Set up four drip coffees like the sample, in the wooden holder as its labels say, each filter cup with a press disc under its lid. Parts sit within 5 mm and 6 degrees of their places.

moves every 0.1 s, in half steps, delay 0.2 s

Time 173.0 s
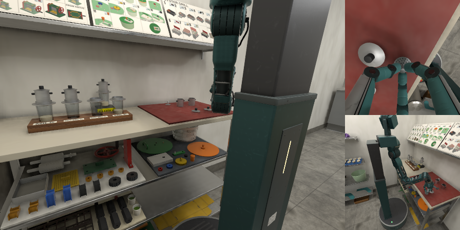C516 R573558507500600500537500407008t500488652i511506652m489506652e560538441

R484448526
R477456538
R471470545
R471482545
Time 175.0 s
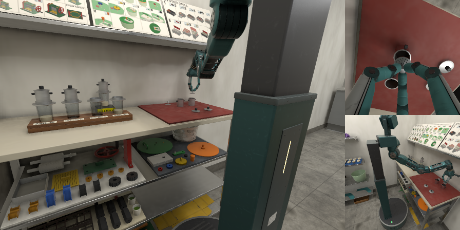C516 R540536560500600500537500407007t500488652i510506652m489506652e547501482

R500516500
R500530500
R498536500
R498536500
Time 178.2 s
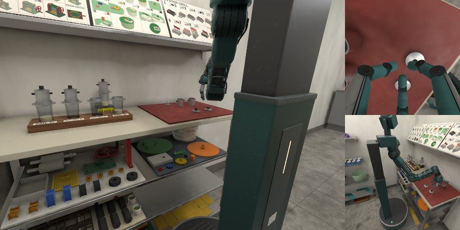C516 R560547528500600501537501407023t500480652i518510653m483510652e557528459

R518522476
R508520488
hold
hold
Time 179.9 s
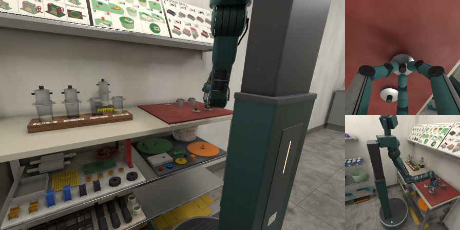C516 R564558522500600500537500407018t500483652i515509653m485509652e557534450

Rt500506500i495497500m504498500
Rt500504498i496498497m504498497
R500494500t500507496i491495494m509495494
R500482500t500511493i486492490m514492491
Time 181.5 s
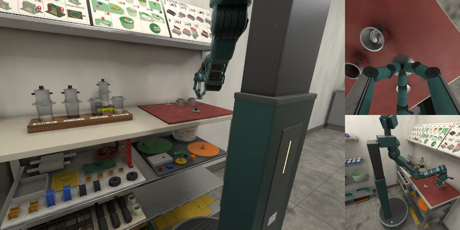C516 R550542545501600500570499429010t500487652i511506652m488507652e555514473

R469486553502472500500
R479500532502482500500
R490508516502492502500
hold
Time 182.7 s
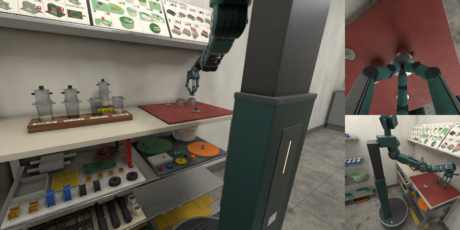C516 R540541560500600500588500452010t500487652i511506652m488507652e552491487

R500516500t500508496i490494494m510494494
R500512498t500503499i496498498m504498498
R500506500t500499500i501500500m499500500
Rt500499500i501501500m499501500
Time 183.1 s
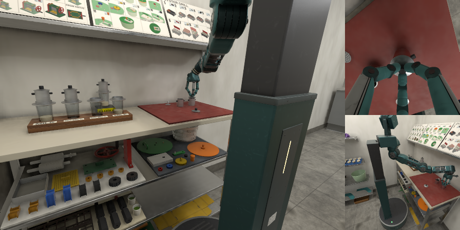C516 R540545561500600500588500452010t500487652i511506652m488507652e552492486

R500500500t500498500i501501500m499501500
Rt500498500i502501500m498501500
Rt500495500i505503500m496502500
hold
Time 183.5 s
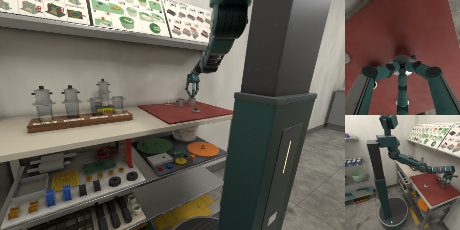C516 R540546561500600500588500452014t500485653i513507653m486508652e552492486

hold
R498486500
R498474500500498498500t500498500i502501500m498501500
R500468500502494498500t500492500i507504500m493504500
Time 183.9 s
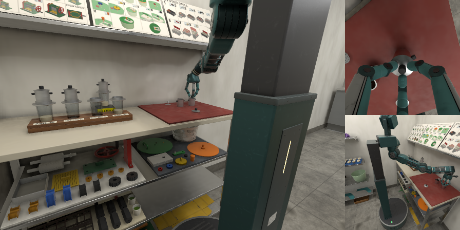C516 R540546560500600500588500452023t500480653i517510653m483510652e552492486

R500472498506488500500t500487500i511506500m489506500
R500480498510478502500t500484500i515508500m485508500
R500490498512472502500t500485500i514508500m486508500
R502494498514470504500
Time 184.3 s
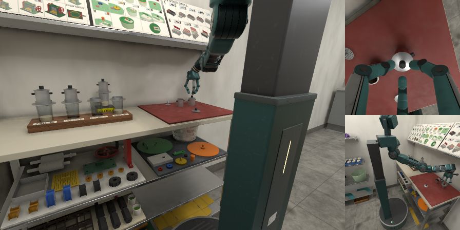C516 R540540561500600502590501456037t500472653i523513653m477513652e552492486

R502498498514468504500
R502498496514466504500
R500498496514466506500
R502500498512470508500
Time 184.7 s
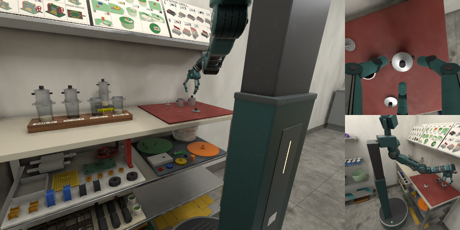C516 R540539560497599512597506478067t500458653i536521653m464521652e554495485

R502500498510472506500
R500498500508480504500
R500500500504488504500
R500500500502494502500
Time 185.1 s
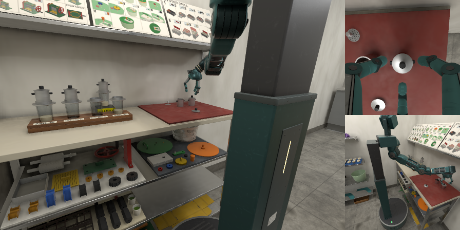C516 R540539560489597520599511502068t500458653i537521653m463521652e557496484

hold
hold
R500524498498502500500
R500550498500504500500
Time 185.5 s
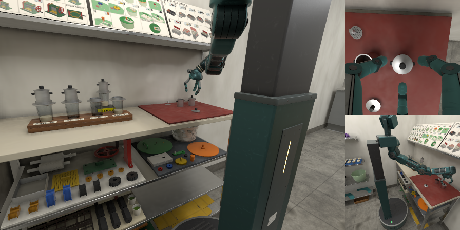C516 R540538560486597522599513508068t500458653i537521653m463521652e557496484

R500566500500504500500
R500568500t500503500i497499500m502499500
R500552500t500506500i496497500m504498500
R500532500
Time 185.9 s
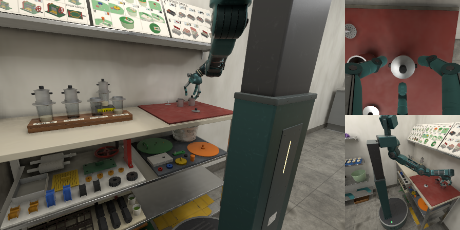C516 R540547560486597522599513506068t500458653i537521653m463521652e557498483

R500516500t500506500i495497500m504498500
R500508500t500506500i495497500m504498500
Rt500506500m504498500
R500502500t500506500i495497500m504498500
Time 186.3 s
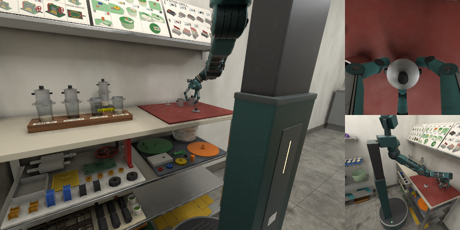C516 R540556560486597522599513506058t500464653i532519653m467519652e557498483

Rt500506500i495497500m504498500
Rt500500499i499500500m504498500
Rt500504498i496498498m503498499
Rt500508497i491495496m508495497
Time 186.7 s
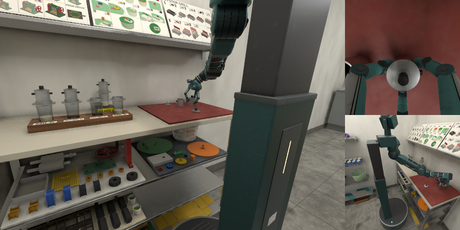C516 R540556560486597522599513506048t500470653i528516653m471517653e557498483

R500498500t500513496i486492494m513493495
R500484500t500513496i485491495m514492495
R498464498
R486438490i486492495
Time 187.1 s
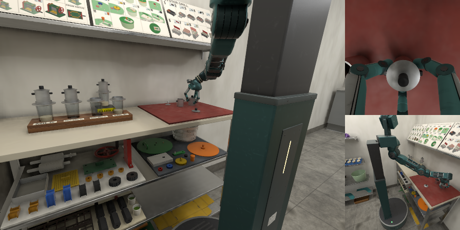C516 R540556560486597522599513506046t500471652i527516652m472516652e557498483

R472418479
R453416461
R437426447
R427440439
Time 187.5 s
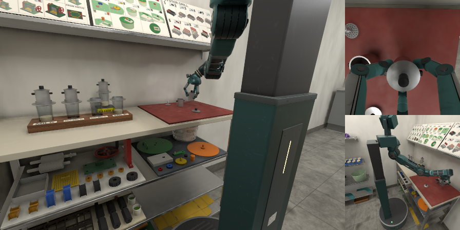C516 R538544558486597522599513506045t500471652i527516652m472516652e556502481

R421452433
R417462431
R417468431498502500500
R423476437
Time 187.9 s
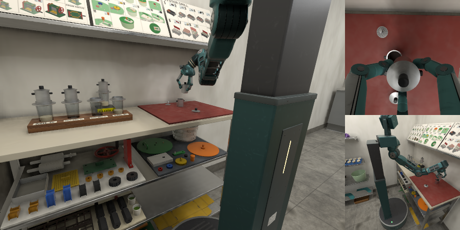C516 R523530545486597522599513506045t500471652i527516652m472516652e548510476

R433484443
R439488449
R441488451
R431488443
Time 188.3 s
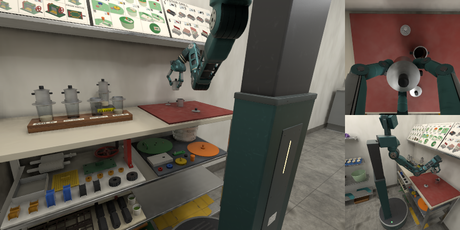C516 R506525531487597522599512505045t500471652i527516652m472516652e538516471

R419488433
R413490430
R413492428
R413494428
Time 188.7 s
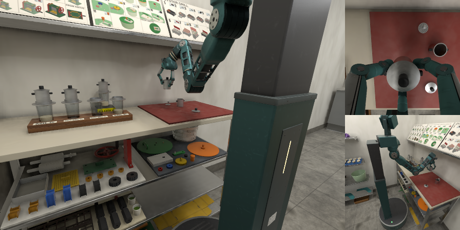C516 R491522519487597522599513505045t500471652i527516652m472516652e529519466

R413496428500502502500
R413498428
R413500428
R413502428
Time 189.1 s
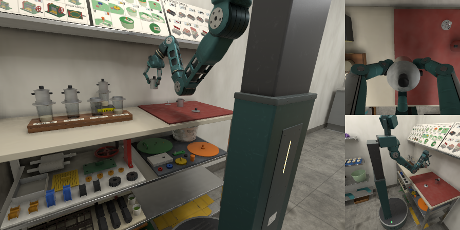C516 R470521501487597522599513504045t500471652i527516652m472516652e513522456

R415504428
R415506428
R415508428
R417510431
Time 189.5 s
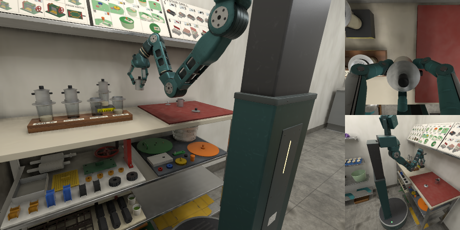C516 R453522487487597522599513504045t500471652i527516652m472516652e505522449

R425510437
R443508451
R463506469
R484502486
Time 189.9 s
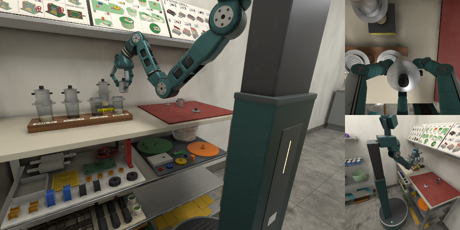C516 R435524472487597522599513504045t500471652i527516652m472516652e496522438

hold
hold
R502500500500502500500
hold
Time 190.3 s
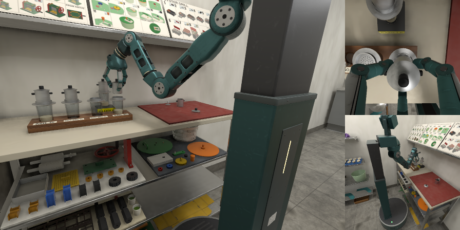C516 R430525468486597522599513504045t500471652i527516652m472516652e494521436

hold
R498512500498500500500
R498524502496500498500t500511496m514493494
R498526502
